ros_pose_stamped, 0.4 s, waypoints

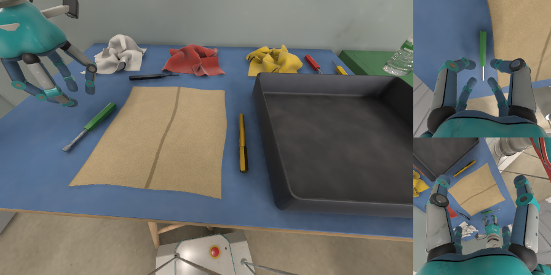R 291 -15 316, 0 0 -100, 0 100 0, 126, tips 0 -73 123, 72 0 123, 0 72 123, -72 0 123. L 423 194 80, -1 0 -100, 31 -95 0, 39, tips 0 28 122, 24 0 121, 0 -24 121, -24 0 121. Base. Head -9 52. Camera 151 -11 253, 61 -9 -79, -15 -99 0
right_pose: {position: {x: 0.2906, y: -0.0148, z: 0.3164}, orientation: {x: 0.000, y: -1.000, z: 0.000, w: 0.001}}
right_gripper: {position: 0.1261}
right_thumb: {thumb_x: 0.0000, thumb_y: -0.0726, thumb_z: 0.1232}
right_index: {index_x: 0.0724, index_y: 0.0000, index_z: 0.1233}
right_middle: {middle_x: 0.0000, middle_y: 0.0724, middle_z: 0.1233}
right_ring: {ring_x: -0.0724, ring_y: 0.0000, ring_z: 0.1233}
left_pose: {position: {x: 0.4228, y: 0.1944, z: 0.0801}, orientation: {x: 0.988, y: 0.155, z: -0.004, w: 0.000}}
left_gripper: {position: 0.0388}
left_thumb: {thumb_x: 0.0000, thumb_y: 0.0281, thumb_z: 0.1217}
left_index: {index_x: 0.0239, index_y: 0.0000, index_z: 0.1213}
left_middle: {middle_x: 0.0000, middle_y: -0.0242, middle_z: 0.1213}
left_ring: {ring_x: -0.0239, ring_y: 0.0000, ring_z: 0.1213}
base: {forward: 0.0000, left: 0.0000, turn_left: 0.000}
head: {pan: -0.150, tilt: 0.902}

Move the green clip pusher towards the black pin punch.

right_pose: {position: {x: 0.2904, y: -0.0148, z: 0.3160}, orientation: {x: 0.001, y: -1.000, z: 0.000, w: 0.001}}
left_pose: {position: {x: 0.4237, y: 0.1936, z: 0.0769}, orientation: {x: 0.987, y: 0.158, z: -0.002, w: 0.001}}
left_gripper: {position: 0.0501}
left_thumb: {thumb_x: 0.0000, thumb_y: 0.0319, thumb_z: 0.1228}
left_index: {index_x: 0.0316, index_y: 0.0000, index_z: 0.1229}
left_middle: {middle_x: 0.0000, middle_y: -0.0318, middle_z: 0.1230}
left_ring: {ring_x: -0.0316, ring_y: 0.0000, ring_z: 0.1230}
base: {forward: 0.0001, left: 0.0000, turn_left: 0.000}
